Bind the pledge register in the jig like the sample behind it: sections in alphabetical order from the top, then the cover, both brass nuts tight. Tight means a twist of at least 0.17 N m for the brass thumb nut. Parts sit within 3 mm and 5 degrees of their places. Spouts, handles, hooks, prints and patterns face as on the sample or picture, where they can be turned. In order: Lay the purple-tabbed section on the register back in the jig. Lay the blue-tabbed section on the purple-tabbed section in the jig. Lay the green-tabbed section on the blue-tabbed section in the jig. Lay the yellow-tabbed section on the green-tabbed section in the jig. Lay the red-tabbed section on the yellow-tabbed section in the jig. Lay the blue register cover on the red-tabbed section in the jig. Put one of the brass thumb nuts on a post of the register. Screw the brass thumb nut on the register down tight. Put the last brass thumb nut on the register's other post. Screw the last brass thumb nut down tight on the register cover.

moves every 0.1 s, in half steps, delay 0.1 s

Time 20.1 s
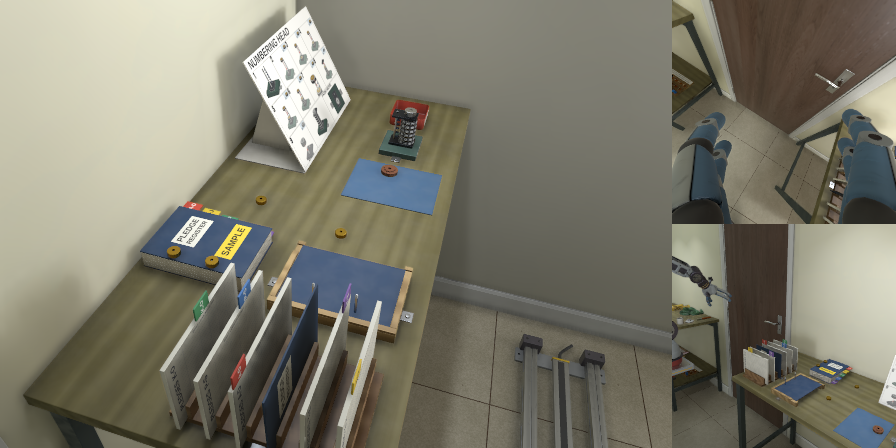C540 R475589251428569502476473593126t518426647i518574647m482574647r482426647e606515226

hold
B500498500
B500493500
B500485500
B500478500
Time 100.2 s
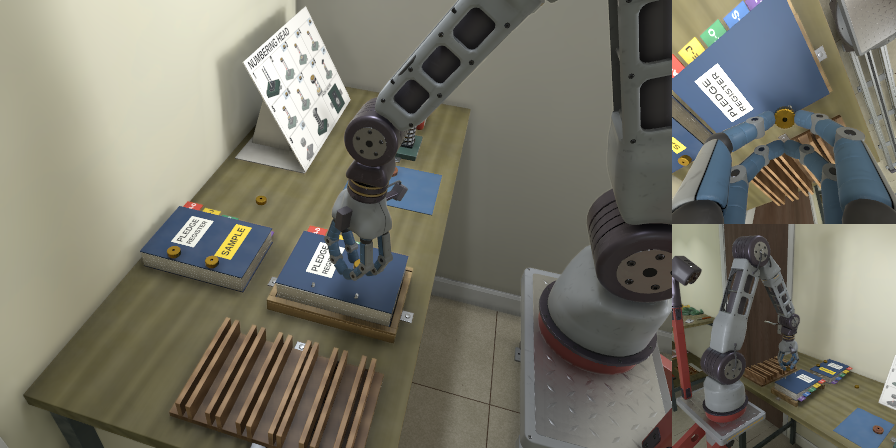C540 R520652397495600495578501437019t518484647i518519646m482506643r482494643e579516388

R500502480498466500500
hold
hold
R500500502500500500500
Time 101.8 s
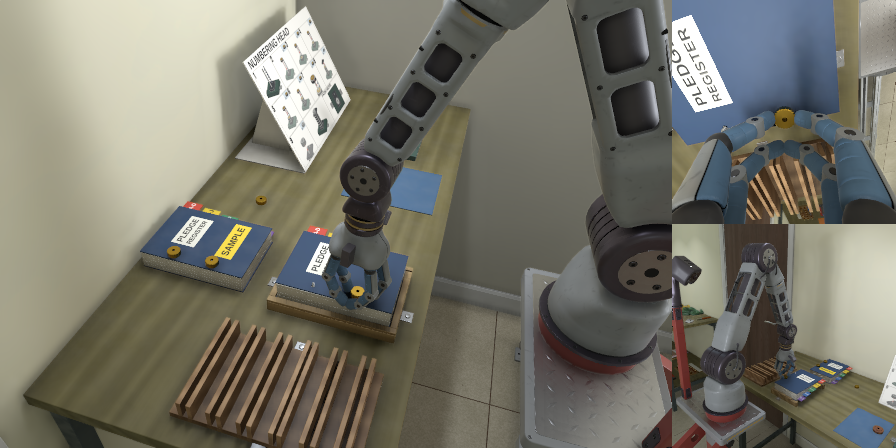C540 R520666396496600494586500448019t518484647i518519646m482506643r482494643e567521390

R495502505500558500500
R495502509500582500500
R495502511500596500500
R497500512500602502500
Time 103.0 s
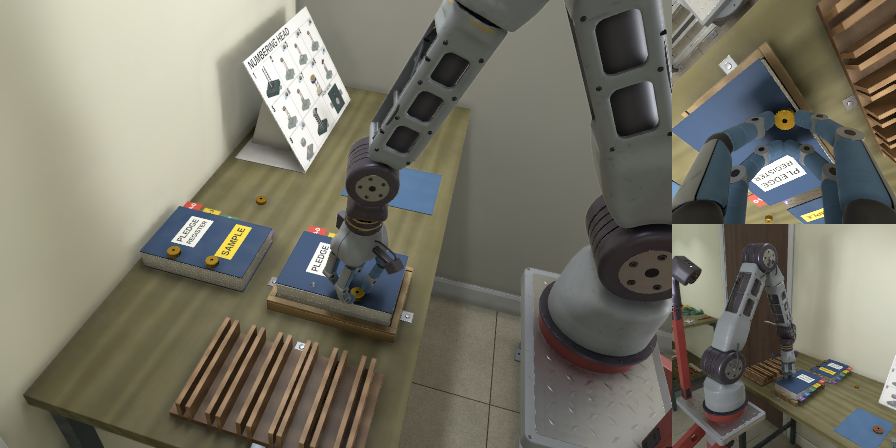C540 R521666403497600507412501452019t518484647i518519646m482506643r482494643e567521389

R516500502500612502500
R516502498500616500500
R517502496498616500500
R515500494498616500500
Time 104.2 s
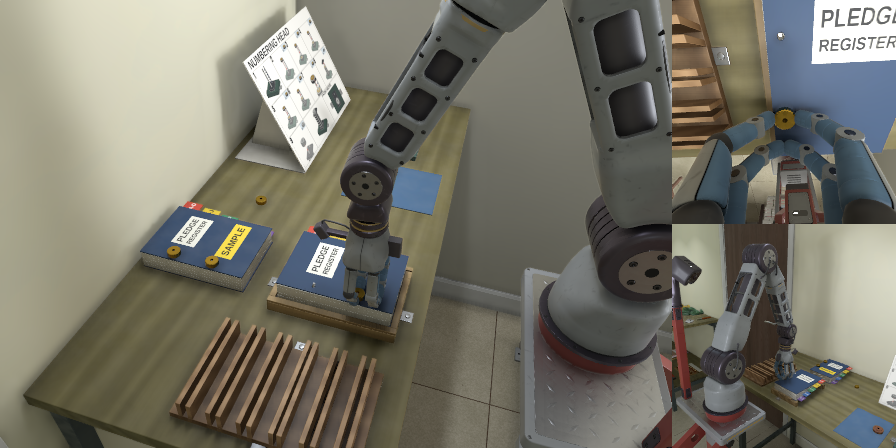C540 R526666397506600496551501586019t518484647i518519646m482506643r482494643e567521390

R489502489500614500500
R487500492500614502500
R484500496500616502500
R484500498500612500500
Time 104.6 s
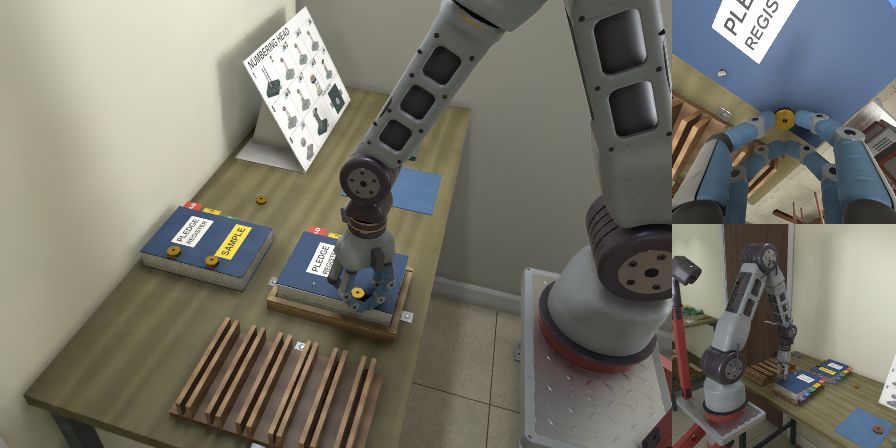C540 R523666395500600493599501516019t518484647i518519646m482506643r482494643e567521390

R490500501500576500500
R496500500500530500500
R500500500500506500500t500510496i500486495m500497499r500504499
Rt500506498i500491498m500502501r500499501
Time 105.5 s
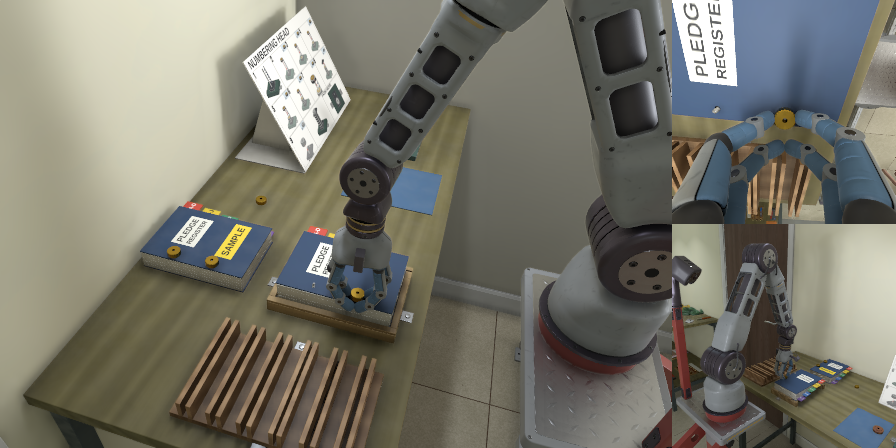C540 R522666395499600493599500485021t518483647i518520647m482507644r482493644e567521390

R506498499500470500500t500499500i500501500m500501500r500499500
R510498501500446500500t500498500i500502500m500502500r500498500
R514498502500418500500t500495500i500506500m500508501r500492501
R514498504500398500500t500492499i500508500m500514502r500486502
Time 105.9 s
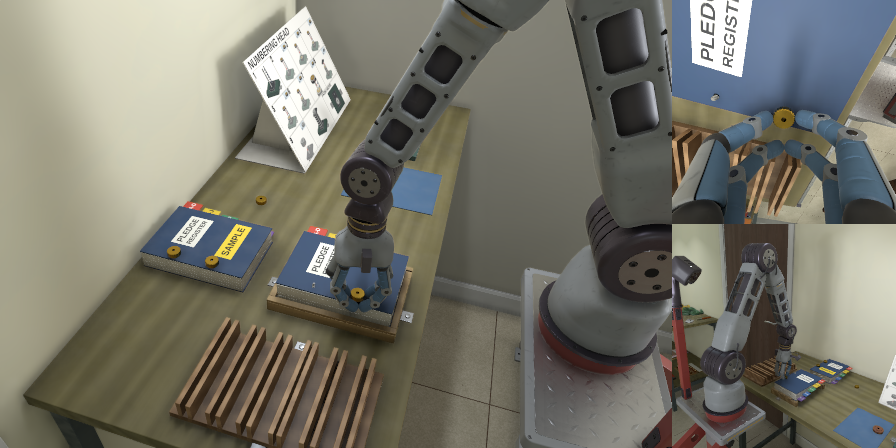C540 R524665395501600493599501516026t518480647i518522647m482508643r482491644e568521390

R513496508500388498500t500495499i500505500m500514502r500486502
R513496512500386498500t500498500i500501500m500510502r500490502
R508498513500386500500m500506501
R506500515500386500500i500498500m500503501
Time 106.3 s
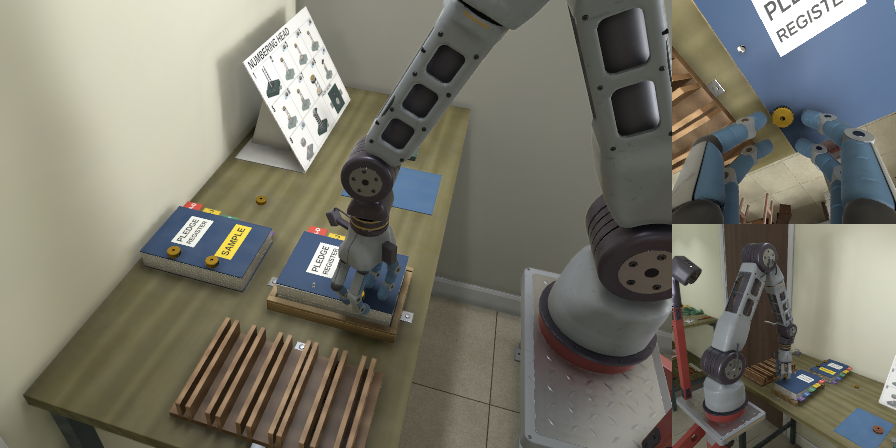C540 R527665397506600496554500584037t518474646i518527647m482523646r482477646e568521390

R502500514500386500500
R500500516500386500500r500499500
R496500516500386500500
R492500513502386500500
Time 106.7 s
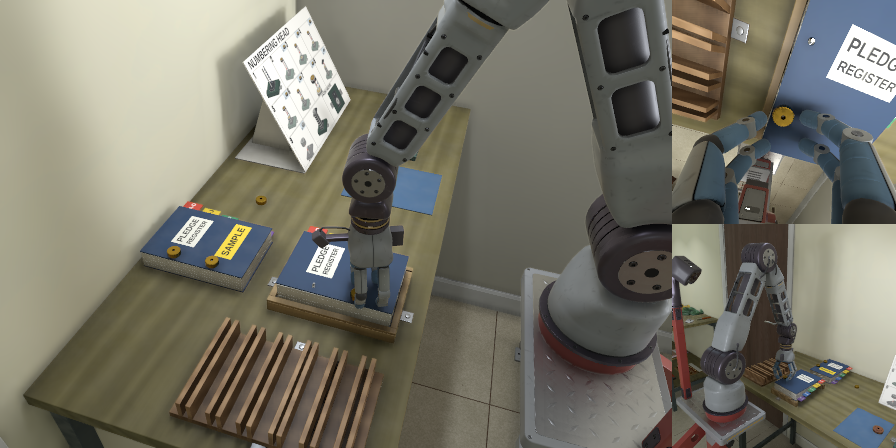C540 R527665401507600501471501596035t518474647i518526647m482525647r482475646e568521390

R489500511502386500500
R489500511500386500500
R485500508500386500500
R485500504500386500500
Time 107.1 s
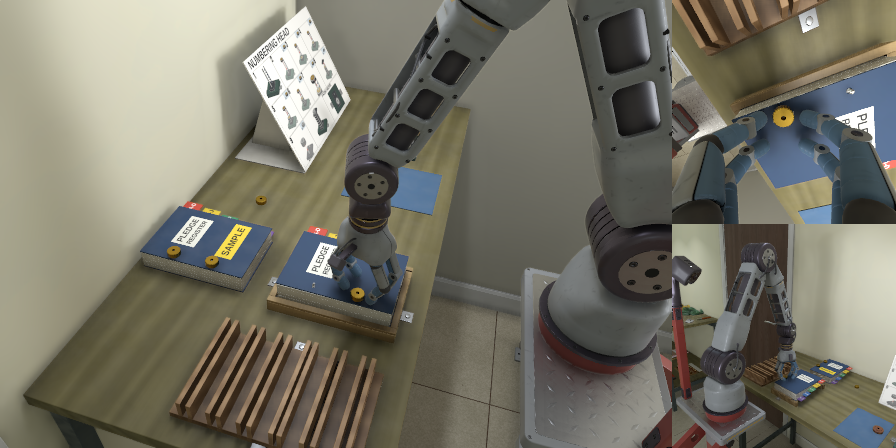C540 R525665403503600506409500541035t518474647i518526647m482525647r482475646e568521389

R484500500502386500500
R484500498502388500500
R485500494500390500500
R489500493500394498500
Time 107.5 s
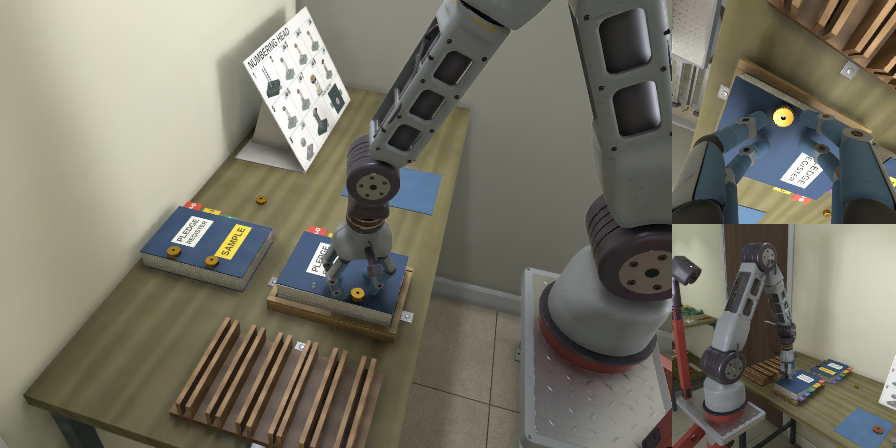C540 R521665403497600507409500458035t518474647i518526647m482525647r482475646e568520389

R491500491502396500500
R492500487502398500500
R494500487500400500500
R498500488500402500500
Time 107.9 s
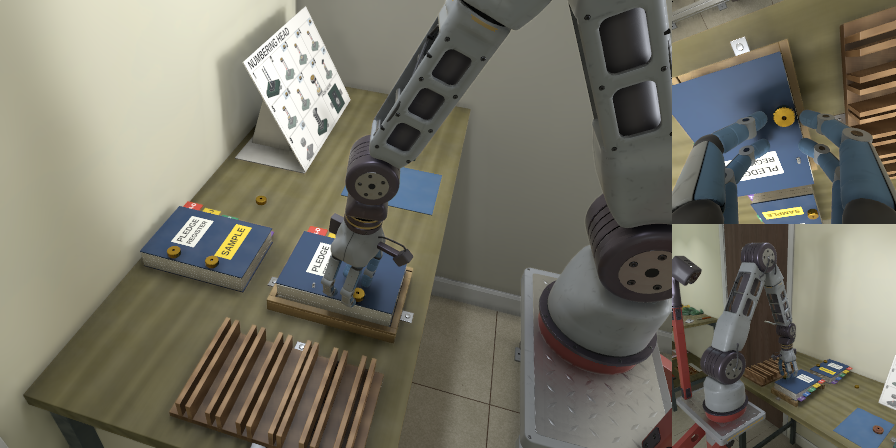C540 R519665401493600503465501406035t518474647i518526647m482525647r482475646e568520389

R499502488500402500500
R502502486500398498500
R506502487502396498500
R510502487500394500500
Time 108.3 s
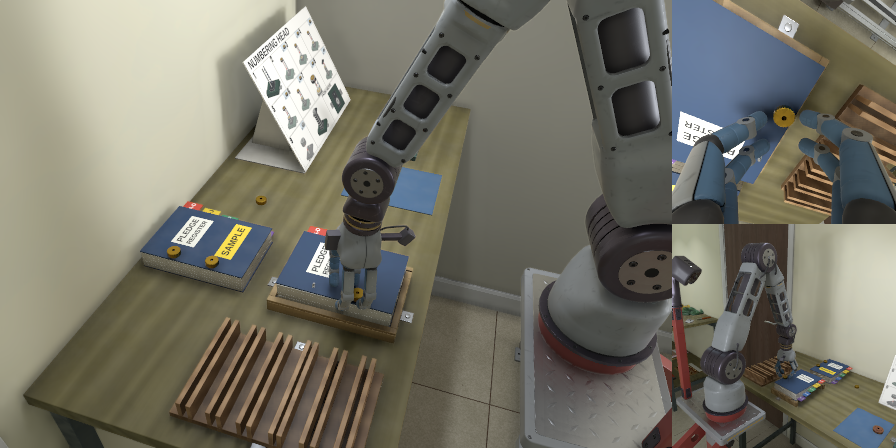C540 R519665398493600497539500408035t518474647i518526647m482525647r482475646e568521389

R511502489500394500500
R507500493500424500500
R502500496500466500500
hold
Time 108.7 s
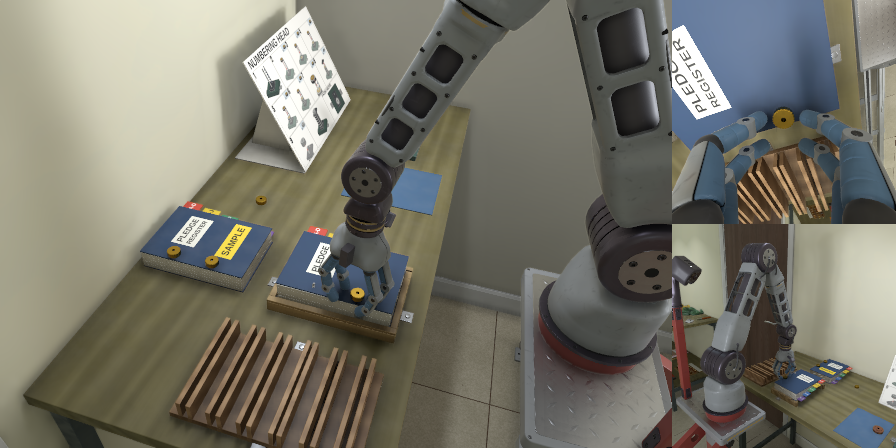C540 R521665395496600494586500449035t518474647i518526647m482525647r482475646e568521390

hold
R500500498500506500500t500501500m500499500
R500502498500508500500t500504500i500496500m500496500r500504500
R500502500500508500500t500507500i500493500m500493500r500507500
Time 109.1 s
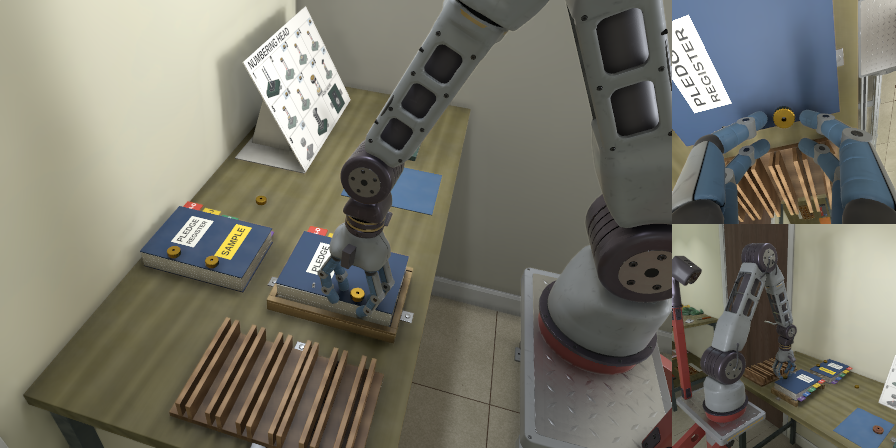C540 R521665395496600494585500448035t518475647i518525647m482525647r482475646e567521390

R500500502500510500500t500510500i500490500m500490500r500510500
R500500500500510500500t500505500i500495500m500495500r500505500
R498500500500514500500t500499500i500495500m500495500r500505500
R496500503500534500500t500505499i500495499m500496499r500503499
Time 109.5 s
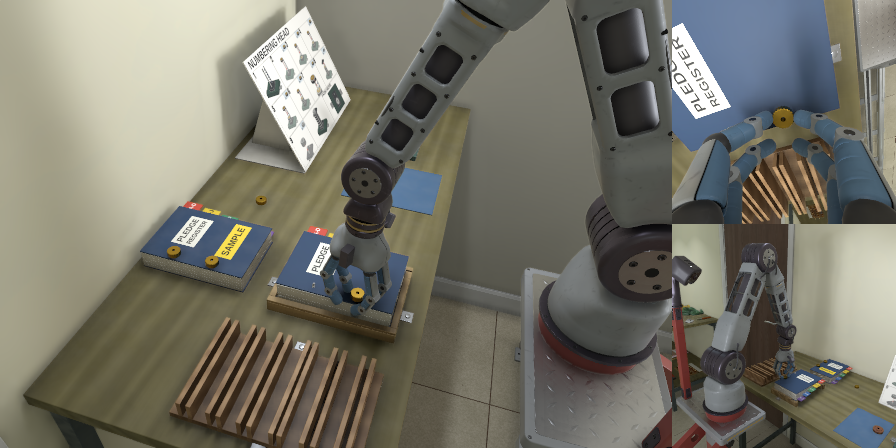C540 R521666395495600494581500442022t518481647i518518647m482516647r482483646e567521390

R493500507500560500500t500511496i500488496m500489496r500511496
R493500509500582500500t500517493i500481491m500483492r500517492
R495500511498596500500t500517493i500478490m500483492r500517492
R496500514498600500500m500489495r500510495
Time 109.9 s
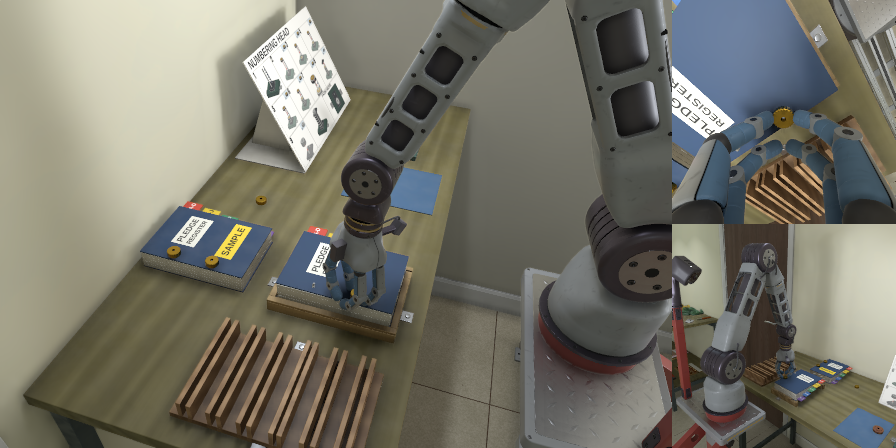C540 R519666397493600497544500410019t518482647i518517646m482506643r482494642e567521390

R498500514500600500500
R501500512500600500500
R504500513500598500500
R506500513500600500500
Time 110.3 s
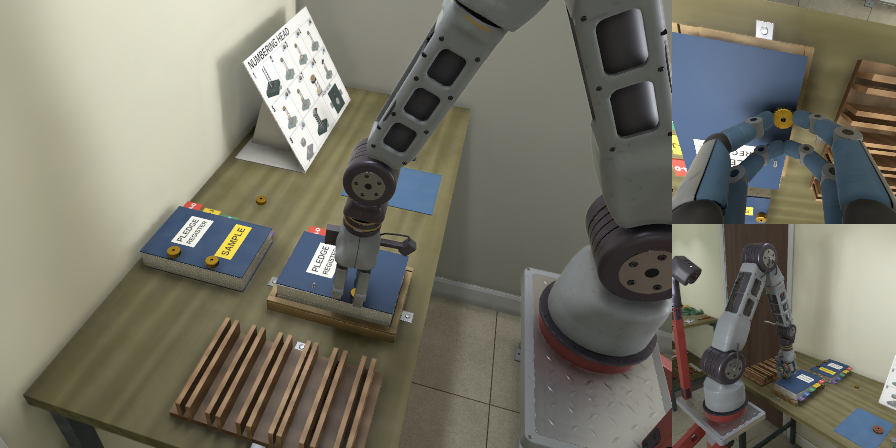C540 R519666400493600502470500404018t518482647i518517646m482505643r482494642e567521390

R509500511500602500500
R511500509500604500500
R513500508500606500500
R513500506500608502500
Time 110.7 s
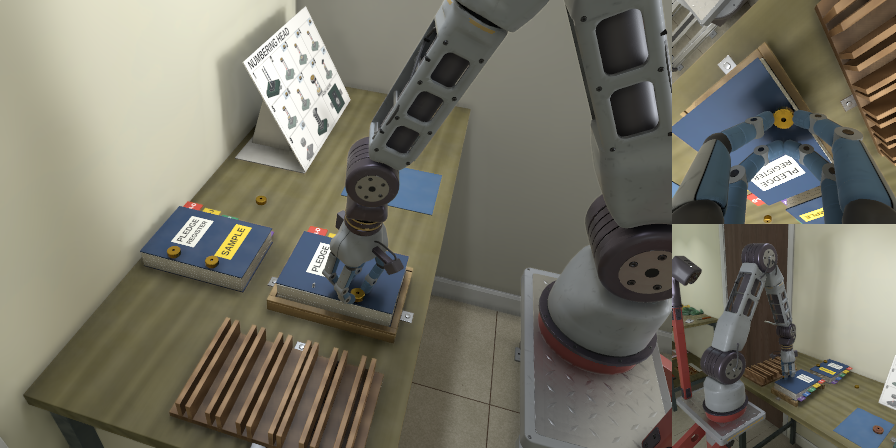C540 R521666403497600507412500452018t518483647i518517646m482505643r482494642e567521389

R516500502500610502500
R516500498498612500500
R515500496498614500500
R515500494500614500500
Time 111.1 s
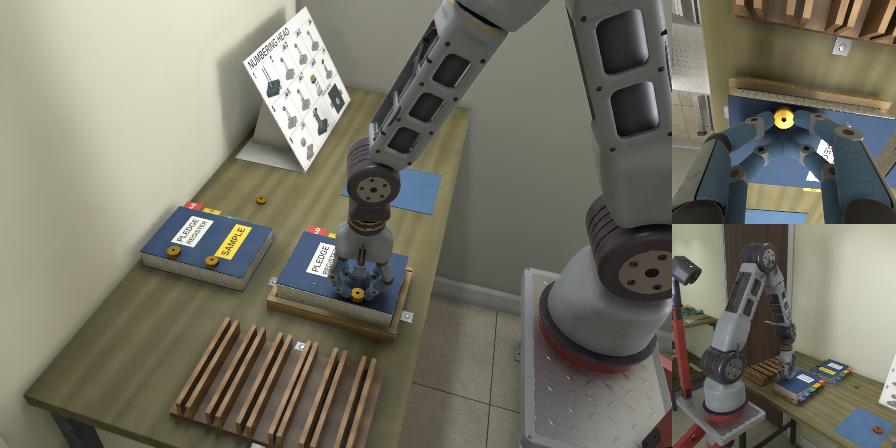C540 R525666403503600507405500532018t518483647i518518646m482505643r482494642e567521389

R513498490500614500500
R510498487500614500500
R508500487500614500500
R504500484500614502500
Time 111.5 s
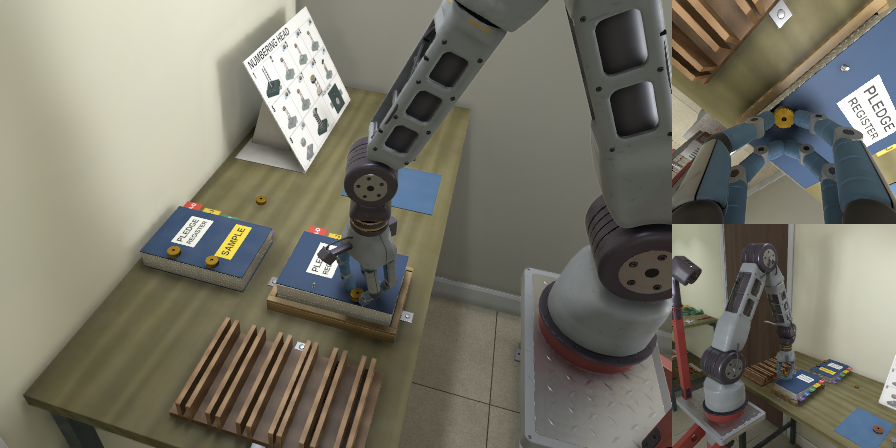C540 R527666401507600503463500593018t518483647i518518647m482505643r482494642e567521389

R502500484500614502500
R498498486500612500500
R494498485498612500500
R492500487498614500500
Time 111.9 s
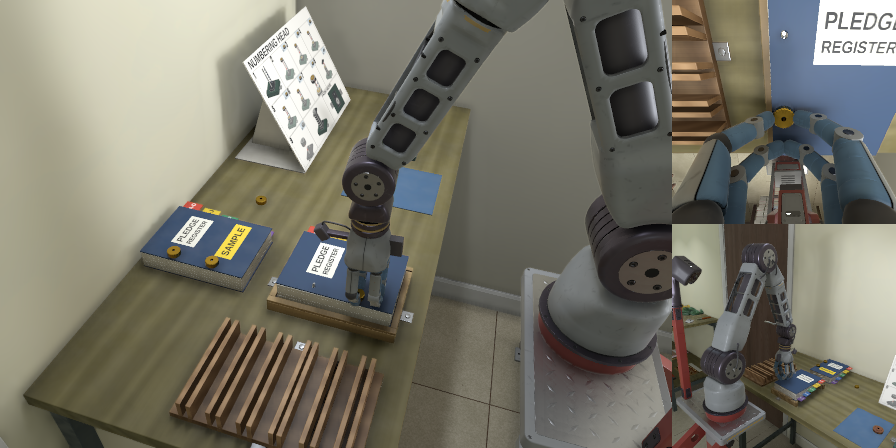C540 R527666397507600497546500589018t518483647i518518647m482505643r482494642e567521390

R489500491500614500500
R489498493500614500500
R487498494500612502500
R486500498500608500500
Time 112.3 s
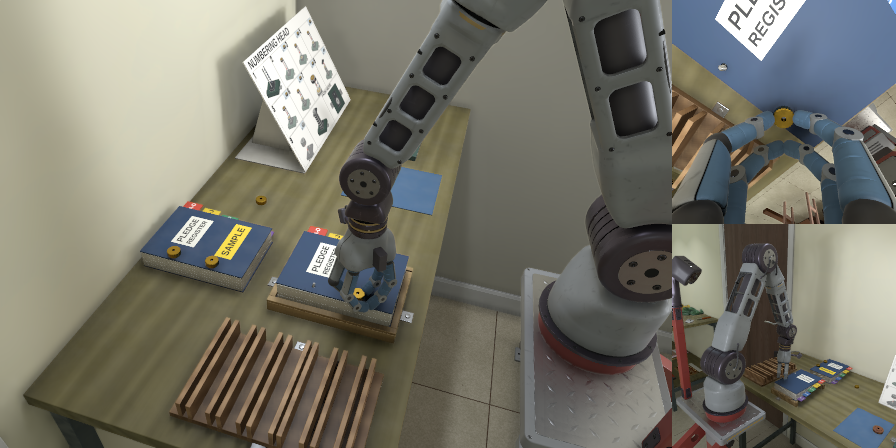C540 R524666395502600492597500524018t518483647i518517646m482505643r482494642e567521390

R492500499500570500500
R498498500500526500500
hold
hold
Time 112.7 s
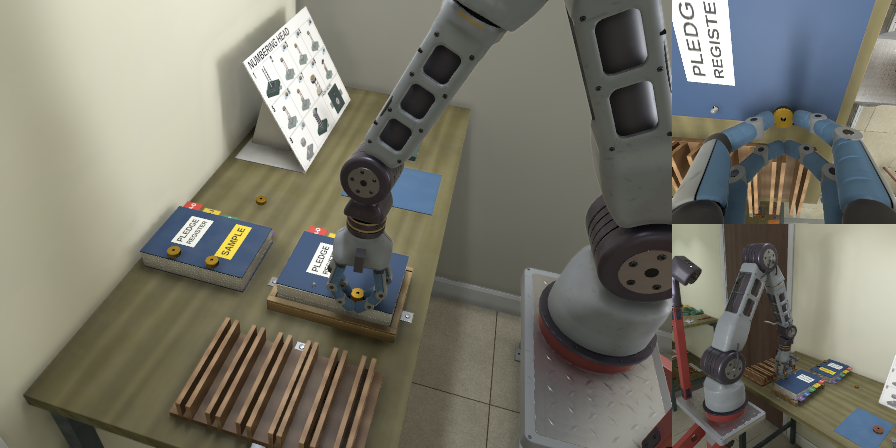C540 R522666395499600492598500481018t518483647i518517646m482505643r482494642e567521390

R502500498502496500500t500512495i500482493m500492496r500508497
R502500498502492500500t500505499i500493498m500497499r500503499
R502498498500490500500t500499500i500501500m500501500r500500499
R502498500500484500500r500499500
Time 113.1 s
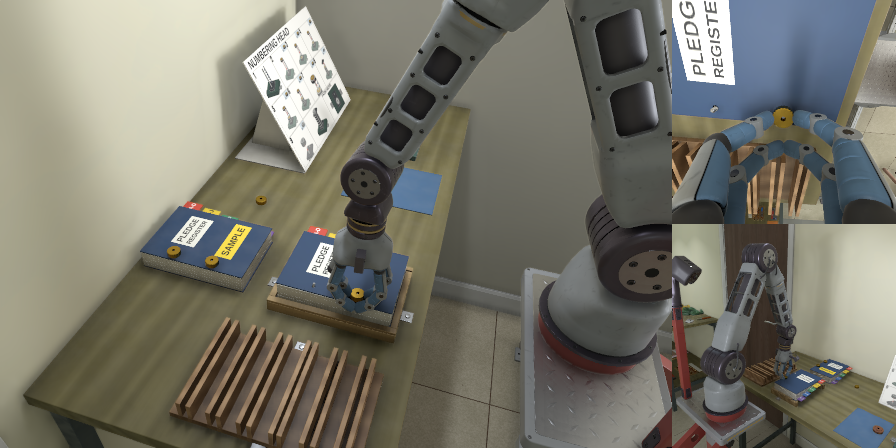C540 R523666395499600493599500485020t518482647i518518647m482506643r482493643e567521390

R506498501500464500500i500501500
R510498501500440500500t500500499i500501500m500501500r500499500
R512498501500414498500t500498500i500502500m500502500r500498500
R514498504500394498500t500494499i500506499m500509501r500491501
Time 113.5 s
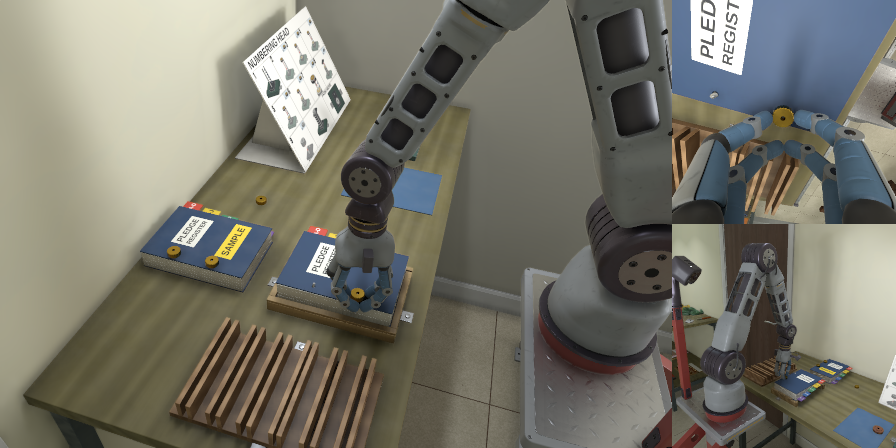C540 R524665395501600493598500519024t518480647i518519647m482507643r482492643e567521390

R513498508500386500500t500493500i500506500m500515503r500487503
R511498511500386500500t500496500i500504500m500514503r500487503
R508498513500386500500m500510502r500491502
R506500515500386500500t500501500r500495501
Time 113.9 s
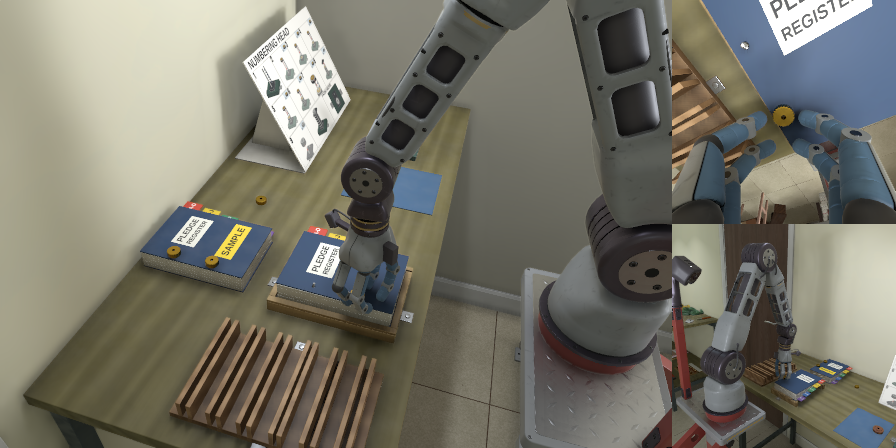C540 R527665397507600496551500586035t518474647i518525647m482521646r482479646e568521389

R502500516502386500500r500497501
R498500516502386500500
R496500516500386500500m500501500
R492500515500388500500
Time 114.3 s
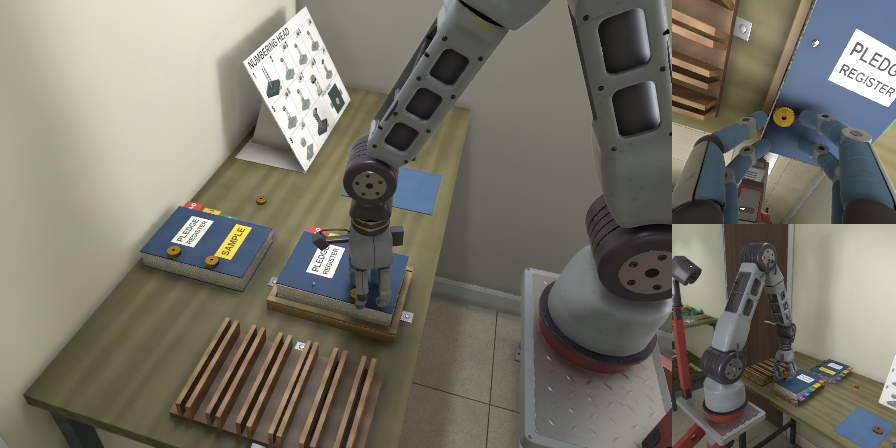C540 R527665400507600503467500594035t518474647i518525647m482524646r482475647e568521389

R489500511500388500500
R487500508500386500500
R485500506502386500500
R485500504502386500500
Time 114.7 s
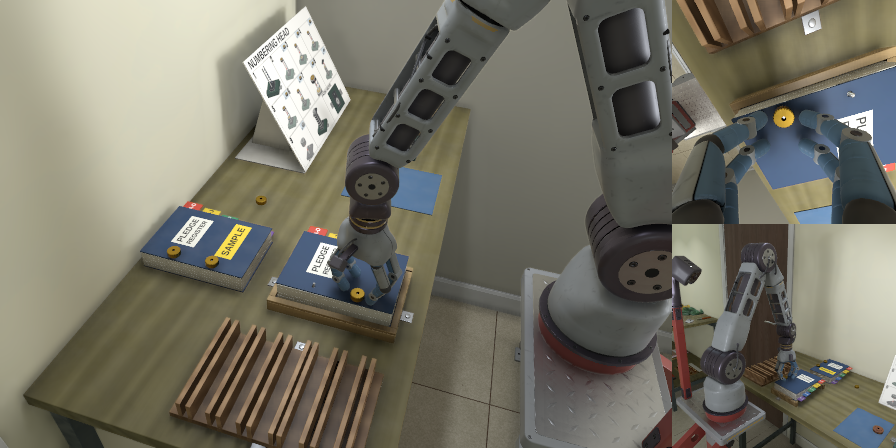C540 R525665403503600506407500537035t518474647i518525647m482525646r482475647e568520389

R484500500500386498500
R484500498500386498500
R487500494500390500500
R489498491500394500500
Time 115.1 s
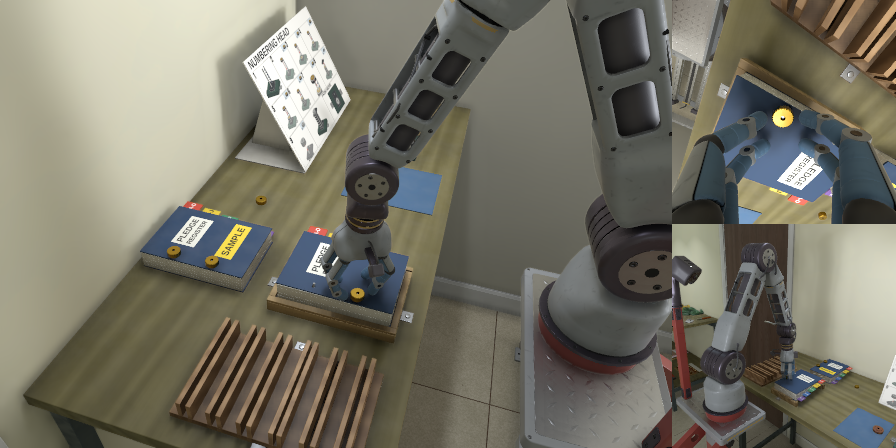C540 R521665403497600506411500454035t518474647i518525647m482525646r482475647e568521389

R489500489502398500500
R491500489502400500500
R496500487500400500500
R498500488500402500500
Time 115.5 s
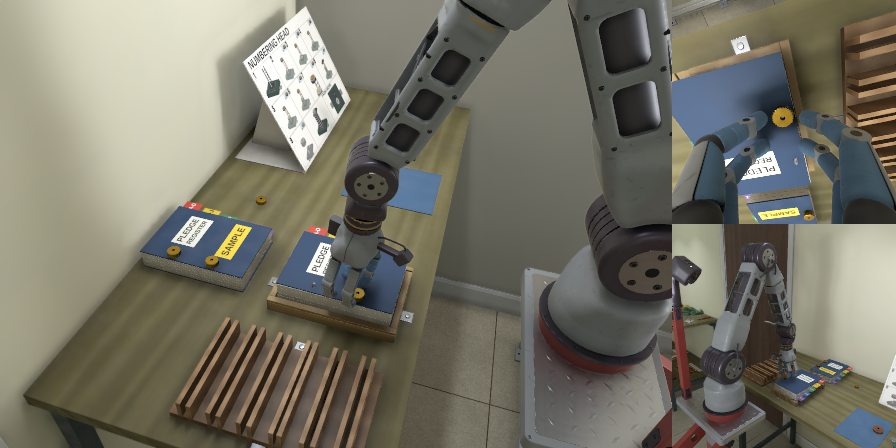C540 R519665400493600503468500405035t518474647i518525647m482525646r482475647e568520389

R502502486500400500500
R504502486500398500500
R506502487500396500500
R507502489502394498500
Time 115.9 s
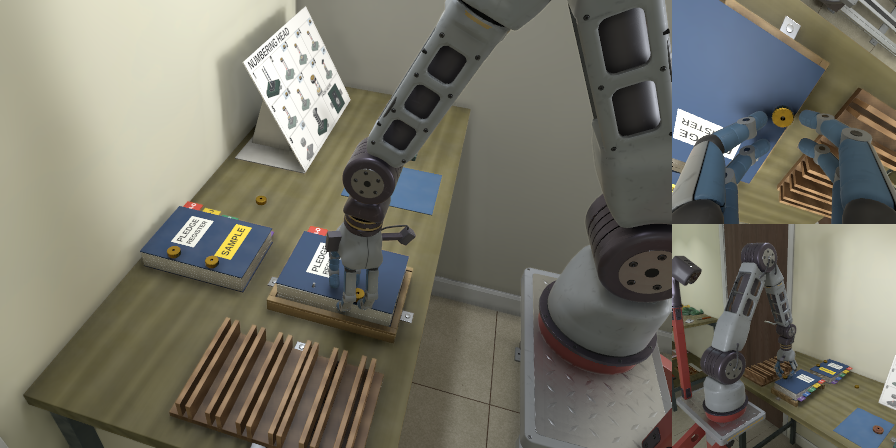C540 R519665397493600497542500409035t518474647i518525647m482525646r482475647e568521390

R509500489502398498500
R507500493500432500500
hold
R502500500500496500500
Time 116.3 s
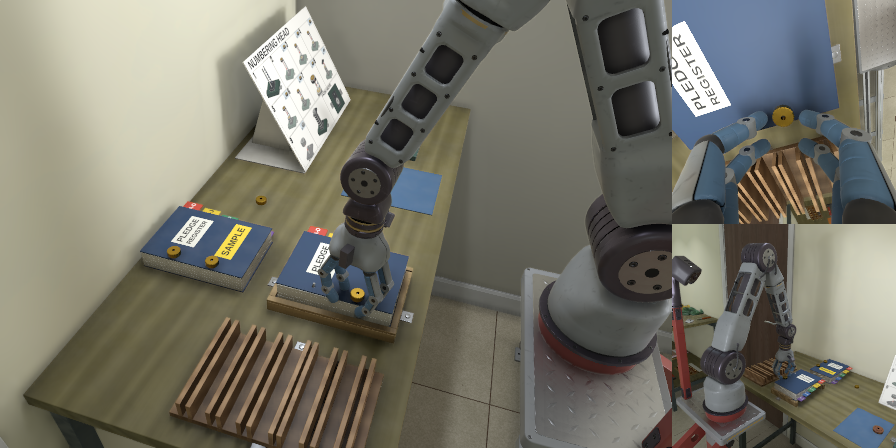C540 R521665395496600494586500448035t518474647i518525647m482525646r482475647e568521389

hold
R500500500t500502500i500499500r500502500
R500502500498502500500t500505500i500495500m500496500r500505500
R500504500498506500500t500508500i500492500m500493500r500508500
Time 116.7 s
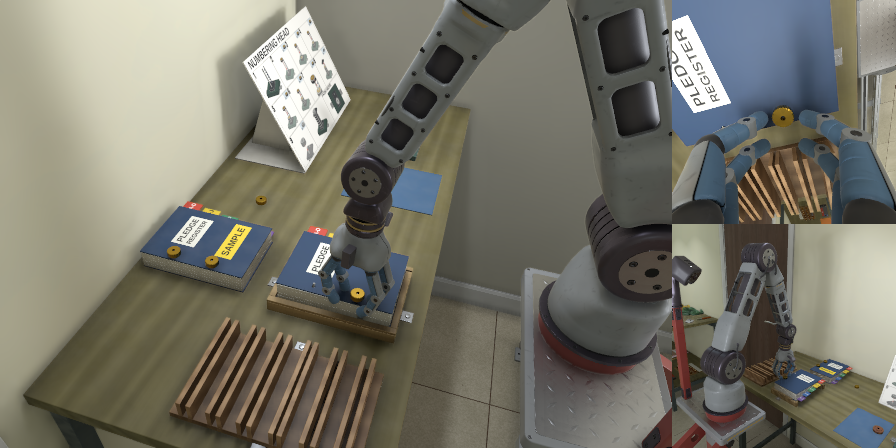C540 R521665395496600493586500448031t518477647i518524647m482524646r482477647e567521390

R498504502500510500500t500510500i500489500m500490500r500507500
R498502502500510500500t500505500i500495500m500494500r500505500
R500500500500510500500t500499500i500500499m500496501r500505500
R500500500500512500500t500504498i500495498m500498499r500503499
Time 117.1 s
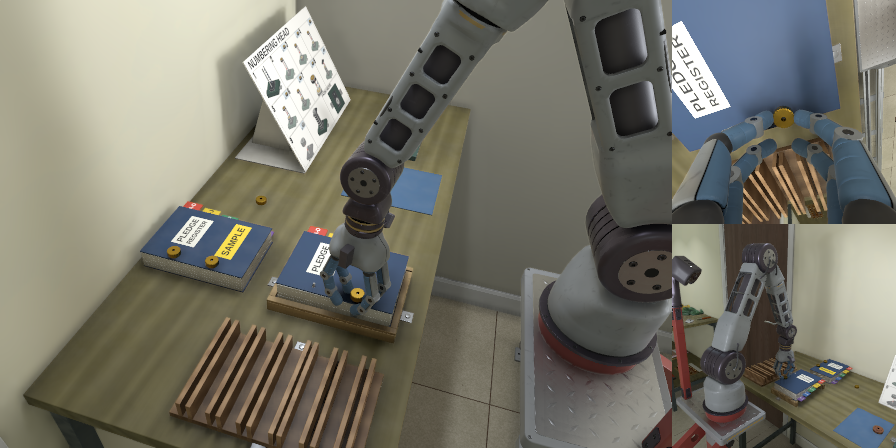C540 R521666395496600494581500442022t518481648i518519647m482516647r482484647e567521390

R498502502500532500500t500511496i500486495m500490496r500510496
R493502505500558500500t500517493i500480492m500483492r500517492
R493500509500580500500t500518493i500477491m500483492r500517492
R495500511500594500500m500489495
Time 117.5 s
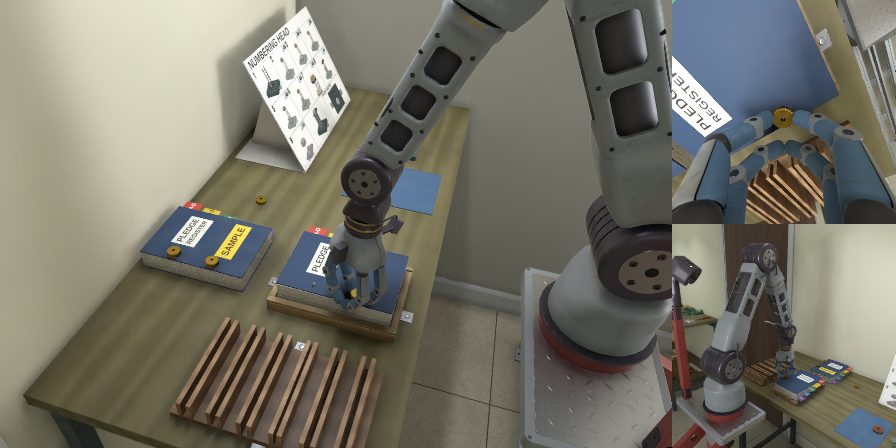C540 R519666397494600496553500415018t518483647i518517646m482506642r482494643e567521390

R496500514498600500500m500491496
R498500514498600502500
R501500512500600500500
R504500513500598500500
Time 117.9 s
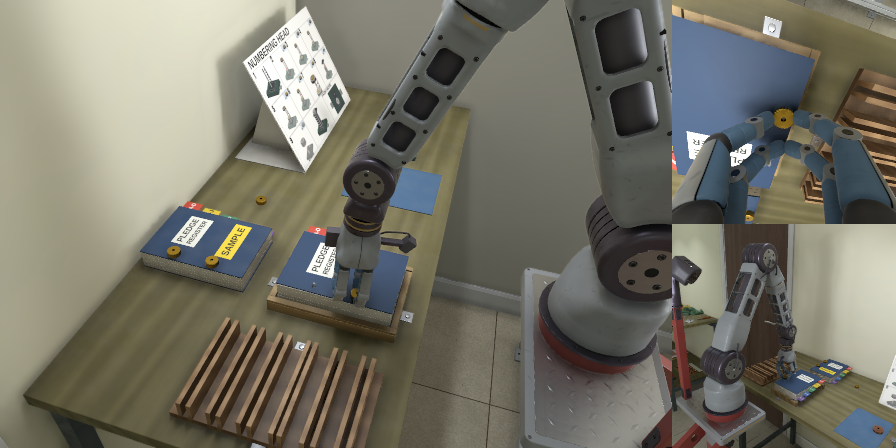C540 R519666400493600501481500402018t518483647i518517647m482506642r482495642e567521390

R506500513500598500500
R509500511500602500500
R511500509500604500500
R513500506498606500500
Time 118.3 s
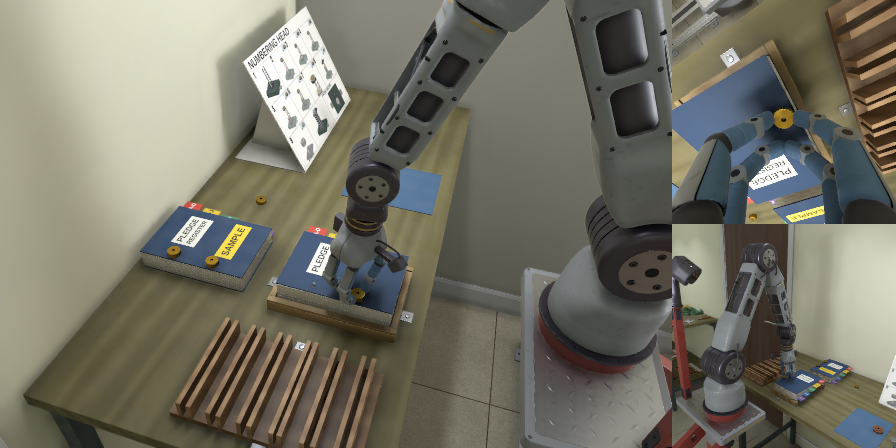C540 R521666403495600506419500442018t518483647i518517647m482506642r482495642e567521389

R514500504498608500500
R516500502500610500500
R516500500500612500500
R517500496500614500500
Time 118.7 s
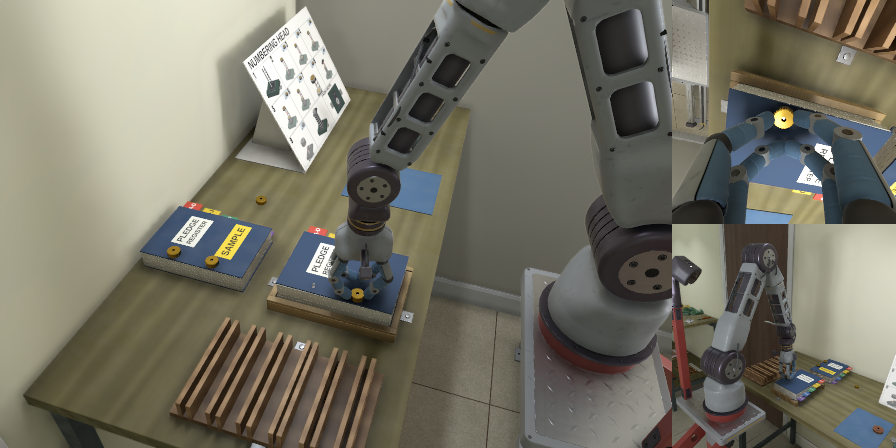C540 R524666403501600507402500520018t518483647i518518647m482506642r482495642e567521389

R515500492500614500500
R513500490500612500500
R512500487500612500500
R508500487500614500500
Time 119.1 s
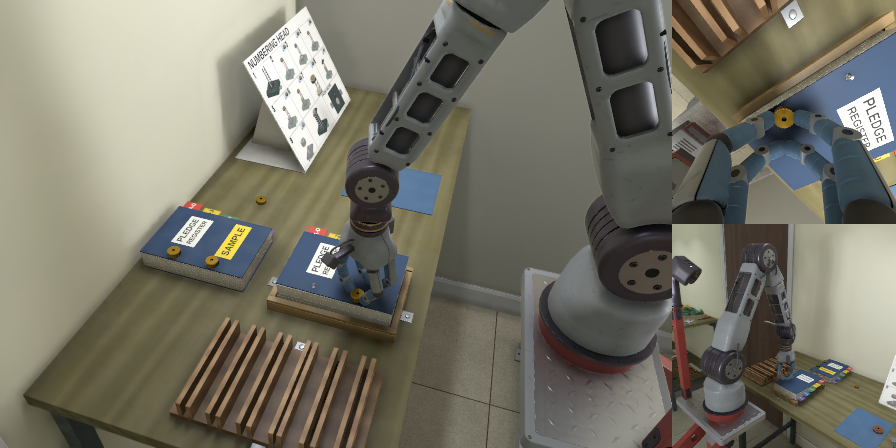C540 R527666401507600504451499587018t518484647i518518647m482506642r482495642e567521389

R504500484498614500500
R502500484498614502500
R498500486500614500500
R496500485500612500500
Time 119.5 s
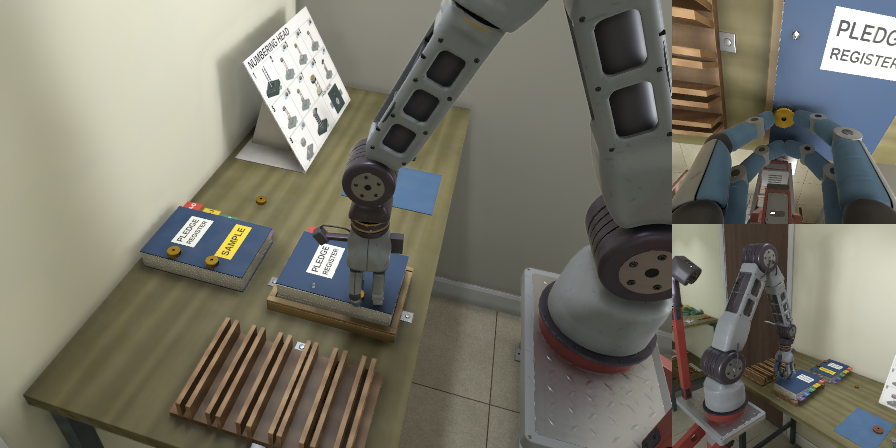C540 R527666397507600498534500594018t518483647i518517647m482506642r482495642e567521389

R492500487500612500500i499476489
R489500491500614500500
R487500492500614500500
R487500494500612502500
